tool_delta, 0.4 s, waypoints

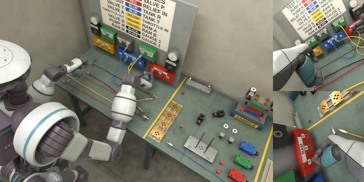R 112 1165 1005, 27 24 93, 49 80 -35, 0, tips 22 51 152, 34 63 154, 8 62 151. L -351 1120 998, 24 90 36, -50 43 -75, 18, tips 24 -31 134, 25 -85 135, 9 -54 93. Base. Camera 2067, 1 80 59, 100 -2 0

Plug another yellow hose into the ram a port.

R495499500501500500500t501518494i497491497m500495499 L499498503500500500501t500500500i500501500m500500500 B500500500
